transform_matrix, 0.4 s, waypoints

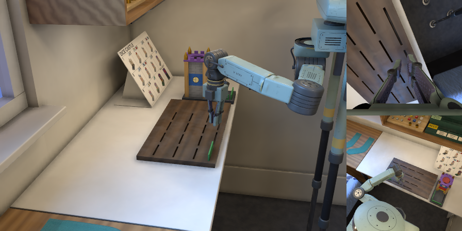R 576 168 84, 1 0 -100, -89 45 -1, 14. Base. Camera 410 1566 770, 21 -88 -43, -98 -22 -3
matrix: -0.446 -0.895 0.007 0.576 -0.895 0.446 -0.005 0.168 0.001 -0.009 -1.000 0.084; gripper: 0.014
base: 0.000 0.000 0.000

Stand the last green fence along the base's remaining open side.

matrix: -0.017 -1.000 -0.003 0.570 -1.000 0.017 0.001 0.310 -0.001 0.003 -1.000 0.068
